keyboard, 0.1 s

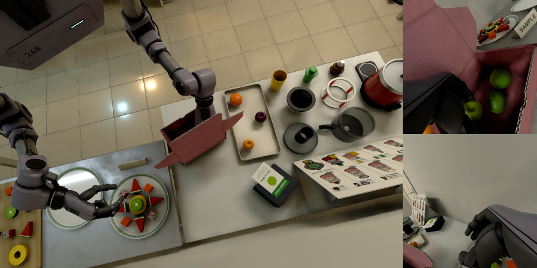R -338 691 30, 64 64 43, 56 0 -83, 31, tips 15 24 124, 22 69 125, 5 69 125, -11 40 66, -27 38 60. L -81 865 297, 0 100 -1, 4 1 100, 34, tips 15 -18 124, 22 -67 125, 5 -69 125, -12 -43 55, -28 -41 50. Base. Camera 938, -10 95 30, 99 10 0

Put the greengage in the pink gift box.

R> x1 L> f8 x15
